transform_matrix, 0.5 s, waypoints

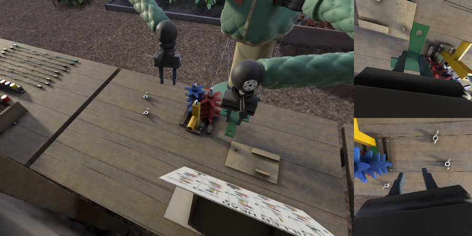R 769 27 133, 25 18 -95, 56 -83 0, 47. L 758 374 140, 0 1 -100, 38 -92 -1, 32. Camera 1178 544 698, -40 -47 -79, -71 70 -6
right matrix: 0.787 0.563 0.253 0.769 0.535 -0.826 0.176 0.027 0.308 -0.004 -0.951 0.133; gripper: 0.047
left matrix: 0.925 0.381 -0.001 0.758 0.381 -0.925 0.006 0.374 0.001 -0.006 -1.000 0.140; gripper: 0.032

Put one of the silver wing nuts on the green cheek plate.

right matrix: 0.919 0.394 0.023 0.834 0.394 -0.919 0.011 -0.080 0.025 -0.001 -1.000 0.052
left matrix: 0.922 0.388 -0.003 0.765 0.388 -0.922 0.005 0.252 -0.001 -0.006 -1.000 0.200; gripper: 0.022
